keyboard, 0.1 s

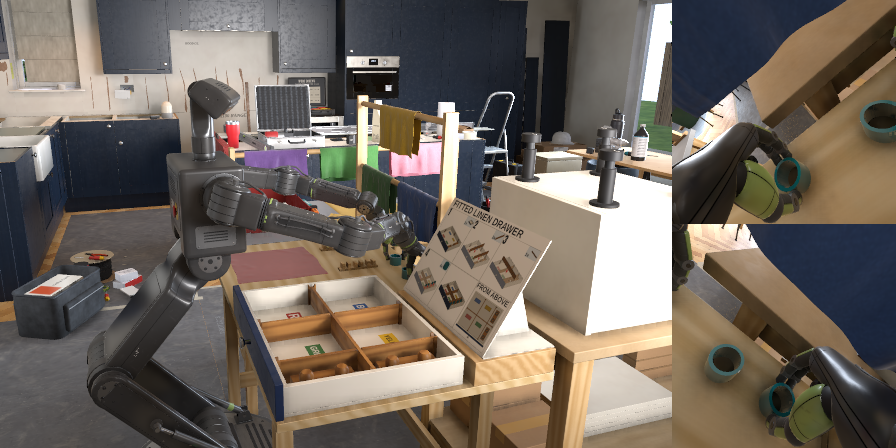R 271 688 1740, 0 100 0, 93 0 38, 38, tips 15 19 124, 24 73 126, 6 72 126, -10 40 66, -21 39 59. L 213 689 1955, 0 100 0, -97 0 -24, 39, tips 15 -19 124, 23 -73 126, 6 -73 125, -10 -40 66, -21 -39 59. Base. Camera 717, 0 28 96, 100 0 0

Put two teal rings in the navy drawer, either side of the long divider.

R> x15 index 0 -3 0 L> x3 thumb 0 5 0 index 0 -5 -1 middle 0 1 0
